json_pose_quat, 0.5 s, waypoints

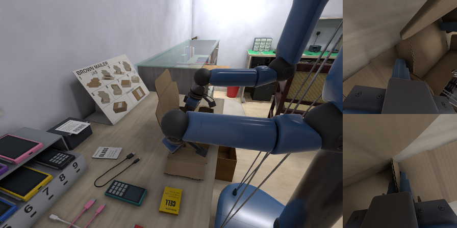R 460 -106 838, 28 -5 -96, -8 -100 3, 7. L 423 134 860, 16 -57 -81, -50 -75 43, 0. Base. Camera 266 567 1266, 34 -79 -51, -93 -37 -3
{"right": {"position": [0.460, -0.106, 0.838], "rotation": [0.020, 0.989, -0.039, 0.142], "gripper": 0.007}, "left": {"position": [0.423, 0.134, 0.860], "rotation": [0.269, 0.924, -0.225, 0.154], "gripper": 0.000}, "base": [0.000, 0.000, 0.000]}

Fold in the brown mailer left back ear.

{"right": {"position": [0.460, -0.107, 0.832], "rotation": [0.014, 0.987, -0.045, 0.155], "gripper": 0.000}, "left": {"position": [0.420, 0.104, 0.860], "rotation": [0.216, 0.967, -0.067, 0.122]}}
